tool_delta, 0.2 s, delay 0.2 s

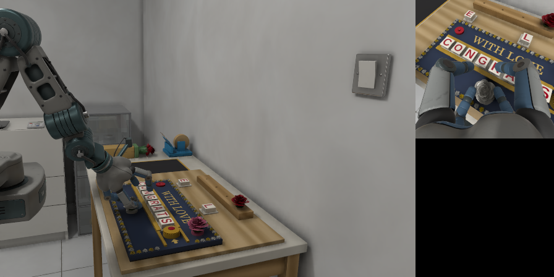R -203 403 988, 42 72 55, 25 49 -83, 65, tips 0 -43 157, 42 0 158, 0 41 157, -41 0 157. Camera 484, 1 22 97, 100 -3 0

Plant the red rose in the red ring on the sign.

R505494499500500500523t500490500i511500500m500513501r488500500
